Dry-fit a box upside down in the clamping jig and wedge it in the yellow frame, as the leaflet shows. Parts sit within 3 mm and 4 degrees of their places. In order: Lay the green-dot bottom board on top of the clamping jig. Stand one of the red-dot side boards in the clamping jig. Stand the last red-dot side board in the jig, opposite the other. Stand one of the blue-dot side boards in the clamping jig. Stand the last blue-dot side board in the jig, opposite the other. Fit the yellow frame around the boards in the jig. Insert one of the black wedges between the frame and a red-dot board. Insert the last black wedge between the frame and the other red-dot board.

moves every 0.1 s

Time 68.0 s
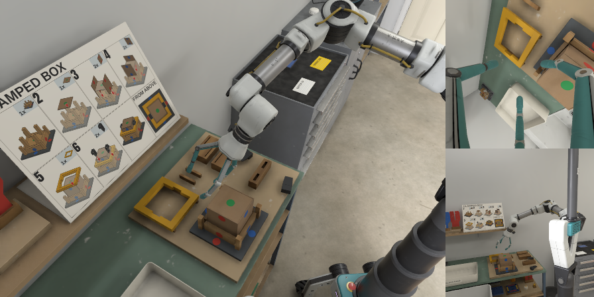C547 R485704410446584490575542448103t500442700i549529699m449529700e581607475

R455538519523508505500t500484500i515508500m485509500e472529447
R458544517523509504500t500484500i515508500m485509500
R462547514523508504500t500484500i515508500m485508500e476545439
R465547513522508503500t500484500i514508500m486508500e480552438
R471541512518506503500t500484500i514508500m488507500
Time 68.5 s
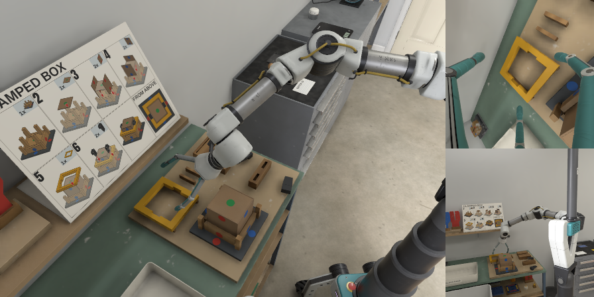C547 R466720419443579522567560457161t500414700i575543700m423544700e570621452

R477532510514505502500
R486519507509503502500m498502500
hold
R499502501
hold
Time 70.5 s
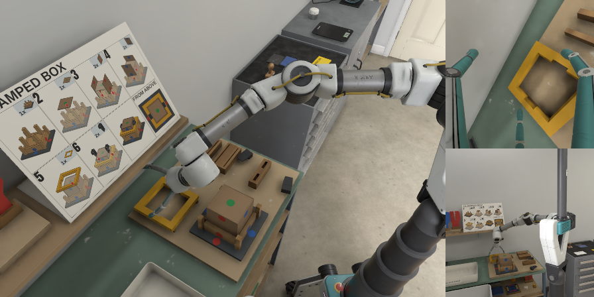C547 R446729422443574534564567462175t500403700i583548700m417549700e554632439

Rt500499499i501501499m498500499
Rt500491495i508505495m492504495
Rt500481490i516510490m484509489
Rt500477486i520512485m480512485
Rt500483488i516509487m484509487
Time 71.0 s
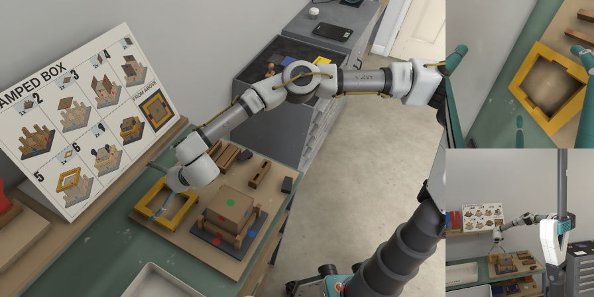C547 R446729422443574534564567462175t500384689i599557690m401557690e554632439

hold
Rt500497498
hold
hold
R502503499t500508503i494497503m506497503
R502508499t500513508i490494508m510494508
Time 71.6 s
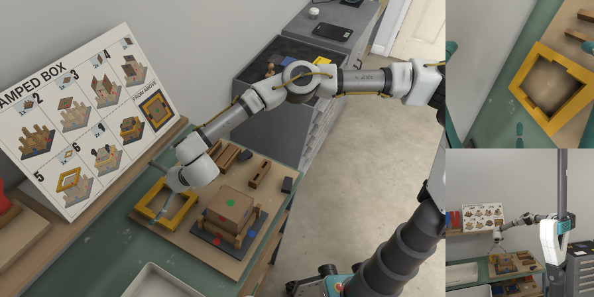C547 R446729422443574534564567462175t500378684i605561683m395561683e554632439

R502513499t500502501i497498502m503498502
R501514499t500513506i482490509m518490509
R501514499t500505502i497498501m502499501
R501513499t500513506i488493506m511494506
Rt500497499i506503498m495503498
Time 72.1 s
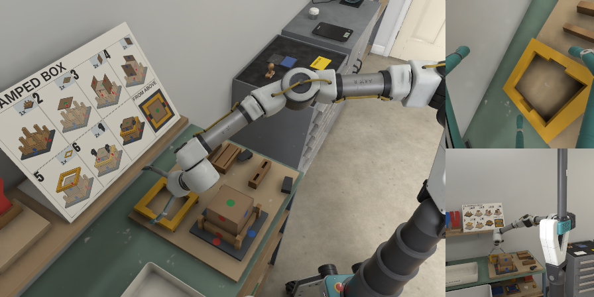C547 R446735422443574534564567462175t500393692i592553691m408553692e555636437

R501503499t500502501i498499502m503498502
Rt500495498i506503498m494503498
Rt500497499i503502499
R502499499
hold
Ri492495506m509495506
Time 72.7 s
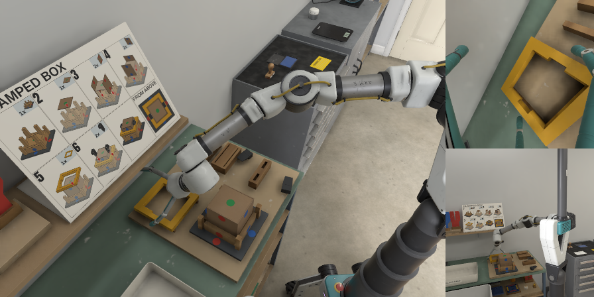C547 R446737422443574534564567462175t500390691i596555691m404555691e555637437

hold
Ri490494506m510495506
Ri492496504m508496504
Ri494497503
Ri490495505m508496504
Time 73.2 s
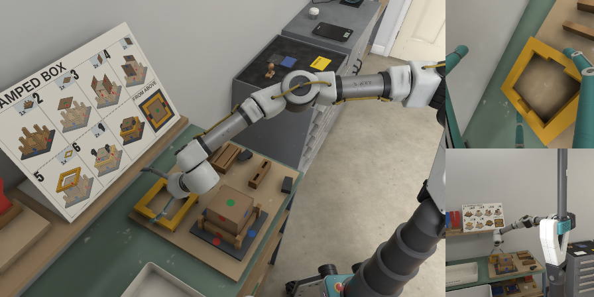C547 R446737422443574534564567462175t500390691i586549698m415549698e555638437

Ri486494506m511495505
Ri483493506m515494506
Ri482496505m519494506
Ri483499504m519497505
Ri484503503m519501504
hold
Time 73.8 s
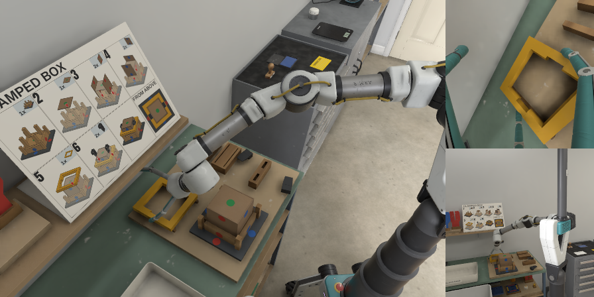C547 R446737422443574534564567462175t500390691i585547699m415547699e555638437

hold
hold
R503487499
R505474498
R513458496
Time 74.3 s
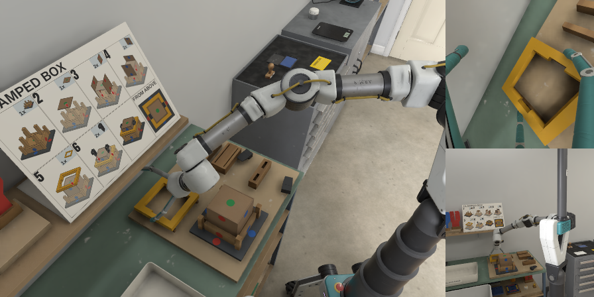C547 R446734422443574535564567462175t500390691i585551698m416550699e555635438

R523448494
R532443493
R538442493
R543445492
R547449491e511453522
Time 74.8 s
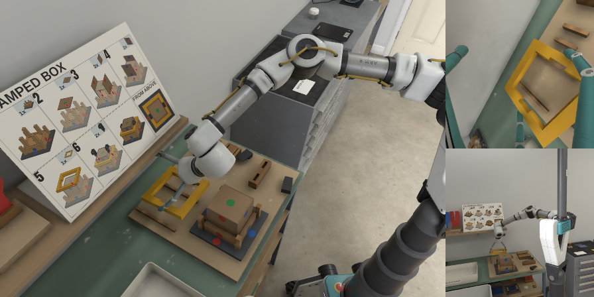C547 R457713420442574534563567462175t500390691i585551698m416550699e556616449

R552456488
R556463484
R560471480
R561477477
R562484475e507478499
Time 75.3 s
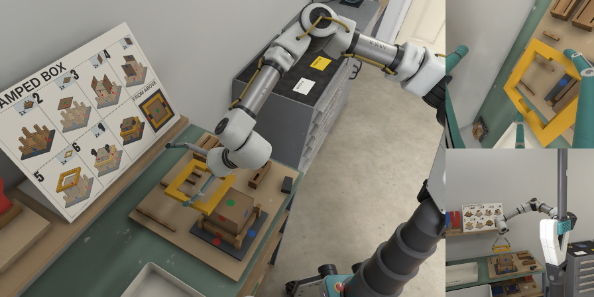C547 R479699414442574534563567462175t500390691i585551698m416550699e561600455

R561491475e504483494
R555502477e501491491
R546511481e497501489
R531520487e495508490
R519524492
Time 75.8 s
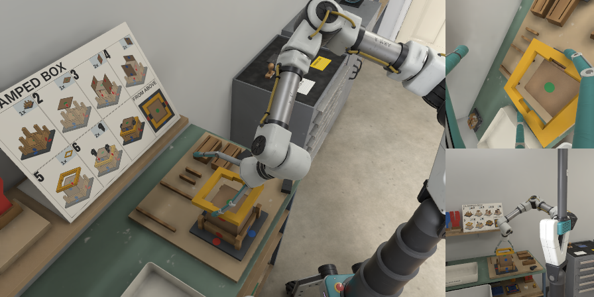C547 R500700405442574534563567462175t500390691i585551698m416550699e562596451

R509518496
R504510498
R502502499
hold
hold
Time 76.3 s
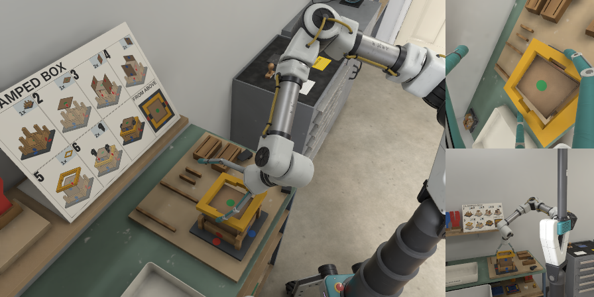C547 R502705404442574534564567462175t500390691i585551698m416550699e560599450

R502499498502500504500
R502501497505499507500
R503506496505499508500
R502510497
R502516498502500503500
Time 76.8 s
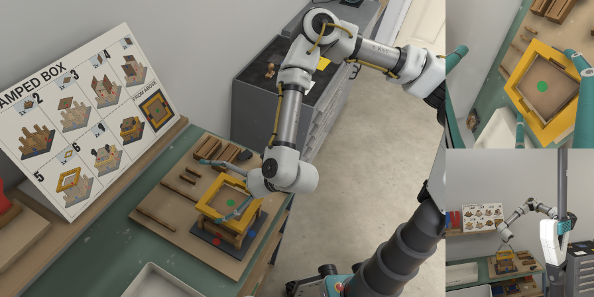C547 R502707404437568537559573465175t500390691i585551698m416550699e559600445

R501521499
R501524499e494522499
R501525499e494528504
R501522499e495526505
R502517500
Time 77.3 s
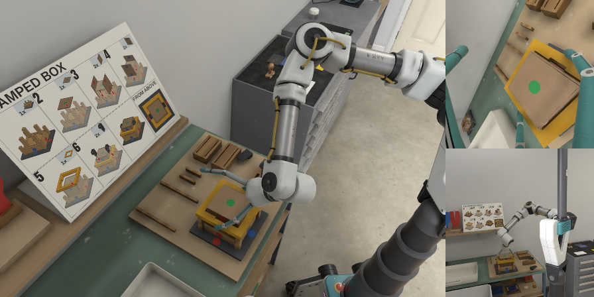C547 R502716404437567538558574466175t500390691i585551698m416550699e557609444

hold
R502503499
hold
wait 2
Ri497497501m502498501
Ri499499500m501499500
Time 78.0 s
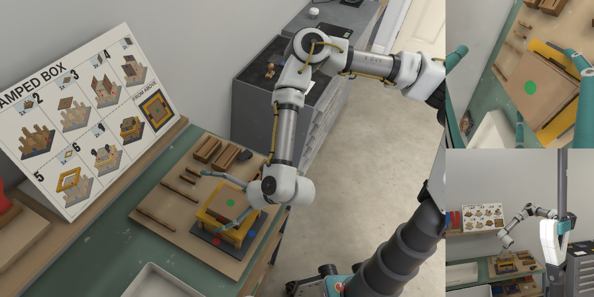C547 R502719404437567538558574466175t500390691i586550698m415549698e556611444

Ri500501500m500501500
Rt500498499i500502500m500502500
Rt500497498i501502499m499502499
R501499499t500498498
Rt500501500i501501499
Rt500503502
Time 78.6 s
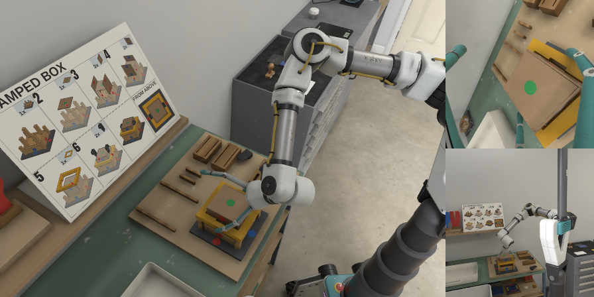C547 R502719404437567538558574466175t500388689i588553696m413551697e556611444

R501498499t500504503
R501492499t500504503i503501498m497502498
R501484499t500502502i505502496m494503495
R501475499
R502470499m496501497
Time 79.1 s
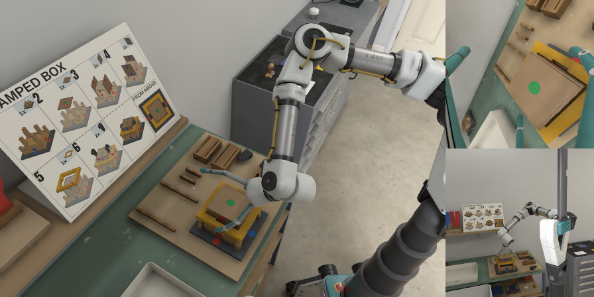C547 R502714404436567538558574466175t500392693i593554693m408554693e557609445

R502471499i501500500
R502476499m499500500
R501484499
R501492499
hold
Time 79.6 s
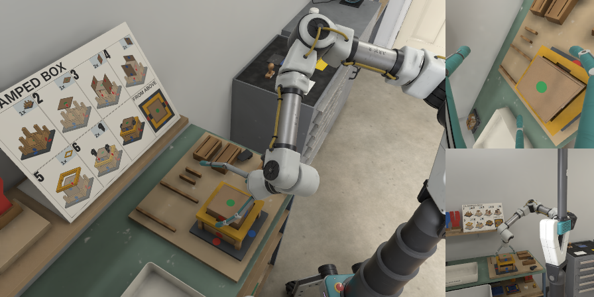C547 R502707404437568538558574466175t500392693i594554693m406554692e558604447

hold
R504495507500497499500t500504503i496498503m502499502
R507492516499494498500t500509506i491495506m507496506
R510489527498489496500t500513506i488493506m511494507e517482546
R512490533497486494500t500514504i488493504m512493505e523483559
R513491535497482493500t500512501i491494501m512493502e529491570
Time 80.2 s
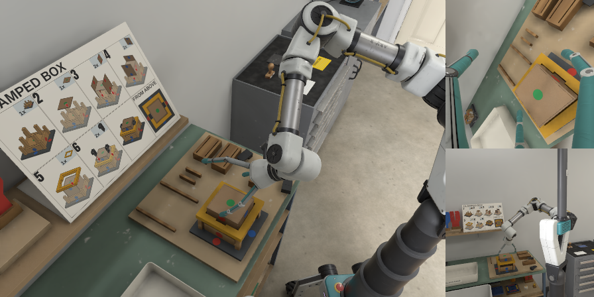C547 R504704412436571528565570472171t500409700i579546700m419547700e565598465

R513494534497480493500t500511500i491494500m510494500e534503578
R513498535498479494500t500511500i490494500m509495500e540514583
R513500535498479495500t500512500i489494500m510494500e545522580
R515503536498479496500t500511500i489494500m510494500e553531581
R516505538498479496500t500511500i490494500m510494500e560531577
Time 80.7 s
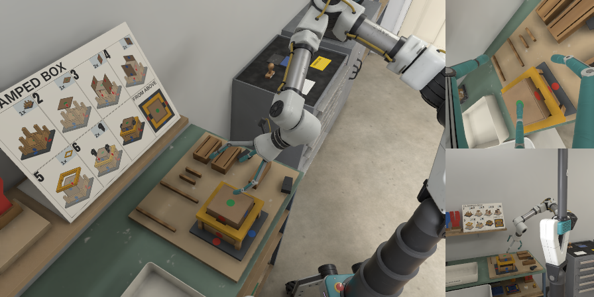C547 R509705424437577509576564488135t500426700i564537699m435537700e578604491

R518509541498479497500t500511500i489494500m510494500e567536572
R518512543499478498500t500511500i489494500m510494500e572535565
R520515545499478499500t500511500i489494500m510494500e578538559
R520517548499478499500t500511500i489494500m510494500e582542551
R521519551499478500500t500511500i490494500m510494500
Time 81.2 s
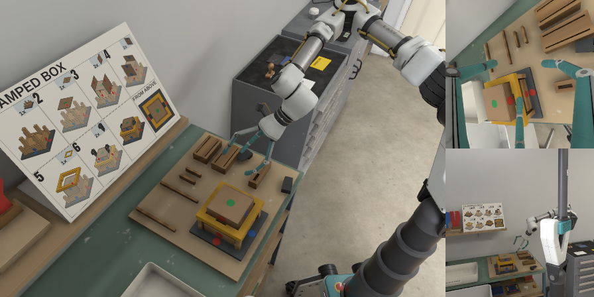C547 R516710441440579489578561511096t500445700i546527699m451528700e606618516

R521522554499478501500t500512500i490494500m510494500
R520524554499479502500t500512500i490494500m510494500
R519525554499479502500t500512500i490494500m510494500
R517525551499481503500t500505500i496497500m510494500
R515524548500481504500t500506500i496497500m505498500
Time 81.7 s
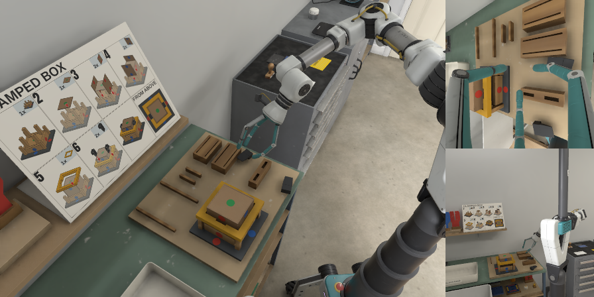C547 R524720461445578470572562532061t500463700i532518699m468518700e634630526

R513524544500482504500t500502500i499499500m501500500
R511525541500482505500t500507499i492496499m506497499
R510526536499482505500t500502500i499500500m502499500
R507525530499481506500t500499500
R503525521499483506500t500498500i502501500
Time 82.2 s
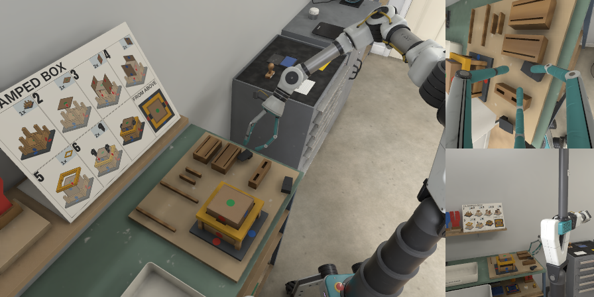C547 R529731477451575456558566548052t500468700i528516699m472516700e642633527

R499525509500488505500
R497522501500493503500
R498514497
hold
R501500498501500501500
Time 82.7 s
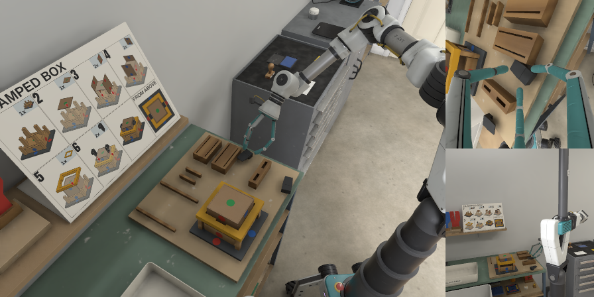C547 R529740479453573450550568553053t500467699i529516699m472517700e635633526

hold
hold
Rt500506500
Rt500505501
Rt500512498
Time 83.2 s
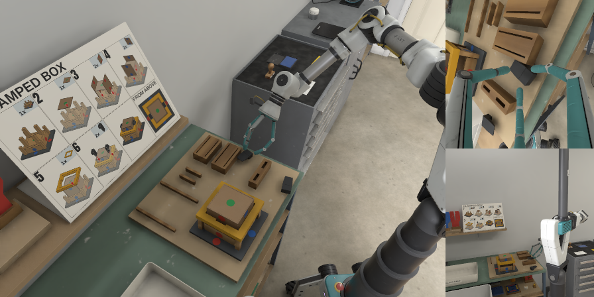C547 R528740479453573451550568554050t500472700i529516699m472517700e635633526

Rt500512497
Rt500511497
Rt500511497
Rt500511496
Rt500511496
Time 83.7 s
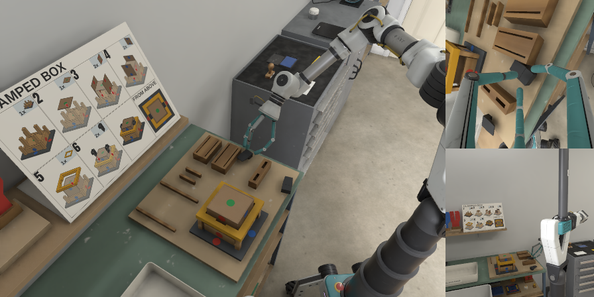C547 R528740479453573451550568554036t500493694i529516699m472517700e635633526

Rt500511496
Rt500511496
Rt500510495
Rt500510495
Rt500510495
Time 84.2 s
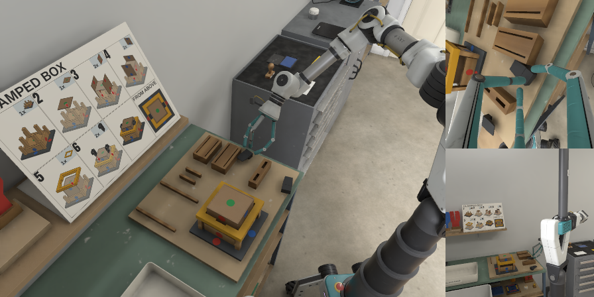C547 R528740479453573451550568554037t500509687i529516699m472517700e635633526

Rt500510494
Rt500510494
Rt500509494
R501497499t500509494
Rt500509493
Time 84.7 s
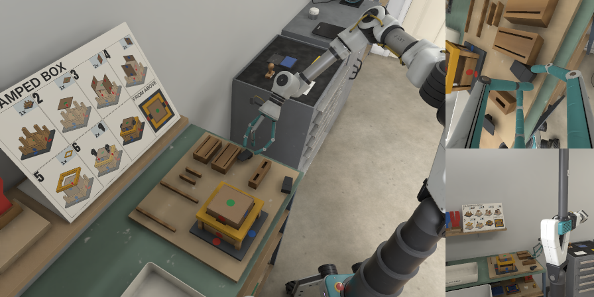C547 R528740479453573451550568554048t500525677i529516699m472517700e635633526

Rt500509493
Rt500508493
Rt500508493
Rt500507494
Rt500507495
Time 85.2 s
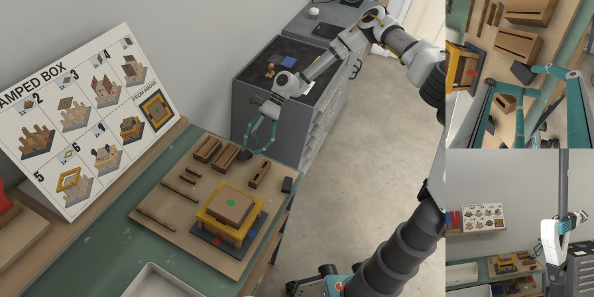C547 R528740479453573451550568554057t500539665i529516699m472517700e635633526

R501500498t500506495
R499505496t500506495
R498510495500500499500t500506496
R497513495t500505496
R497511496t500505496
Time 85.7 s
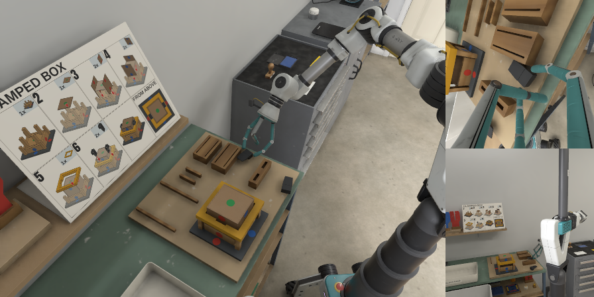C547 R527743478453573451550568554064t500550657i529516699m472517700e631634525

hold
Rt500502498
R502499498t500501499
hold
hold
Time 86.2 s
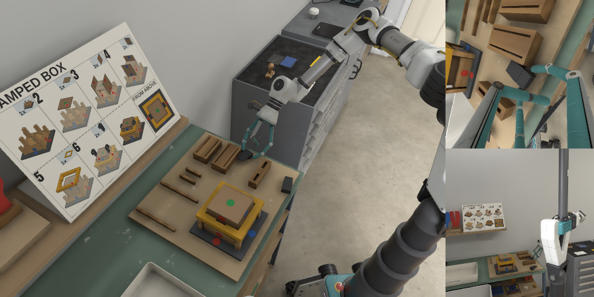C547 R527745478453574451550568554066t500553654i529516699m472517700e631634525

Ri494497501m507496500
hold
Ri494496500m507496500
Ri495497500m504497500
Ri492496499m507496499
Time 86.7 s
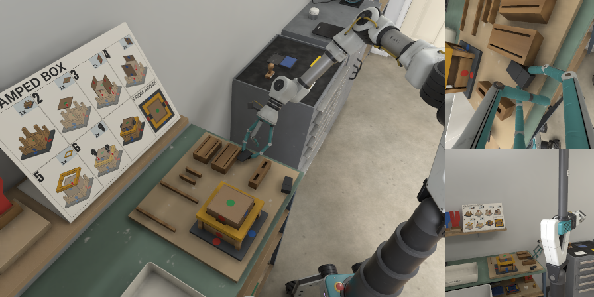C547 R527745478453574451550568554057t500553654i523512700m478512700e631634525

Ri491496499m509496499
Ri489497498m511497498
Ri488498497m512499497
Ri488500497m512501497
Ri487501497m512502497
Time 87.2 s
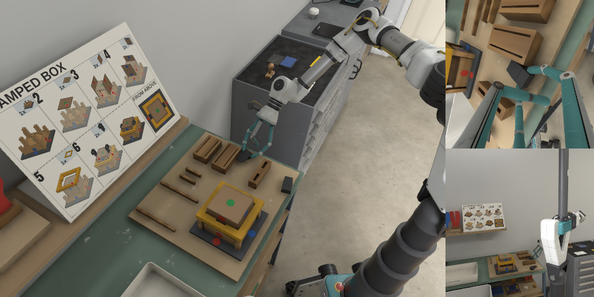C547 R527745478453574451550568554055t500553654i522512700m479511700e631634525

hold
hold
R502486498
R503473497
R506462492503499498500
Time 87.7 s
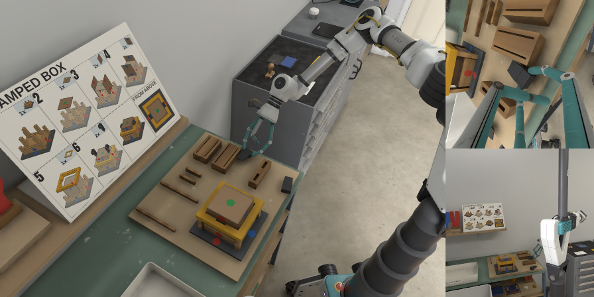C547 R527740477453574451550568554056t500553654i522513700m478513700e632633525

R510459488506498495500
R511459482510496492500
R511460471514495489500
R506462461517495487500
R498467448518495486500
